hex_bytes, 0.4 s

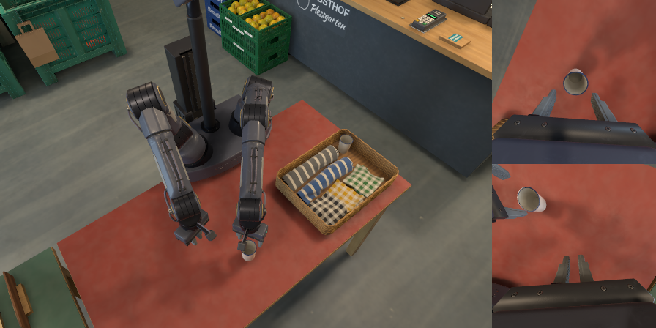R -177 1023 445, 0 100 -1, -56 0 -83, 16. L 4 1091 469, 1 100 0, -93 0 38, 67. Base. Camera 1216, -1 80 59, 100 1 0

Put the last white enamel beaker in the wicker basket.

800800800800800800DB286981F85B80080080063D800800800
